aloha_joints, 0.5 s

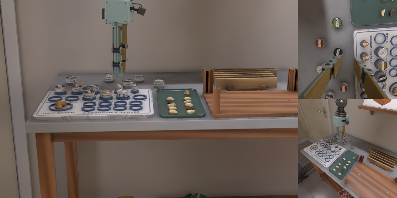R joints 48 55 82 2 46 52, 637 -663 82, -1 4 -100, -98 20 2, 46. Torso joints 165. Camera -1024 -741 472, 96 -1 -29, -2 -100 -1
[0.838, 0.956, 1.429, 0.029, 0.795, 0.914, 0.26, 0.165]

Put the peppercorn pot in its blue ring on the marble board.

[0.818, 1.014, 1.332, -0.003, 0.799, 0.926, 0.26, 0.165]
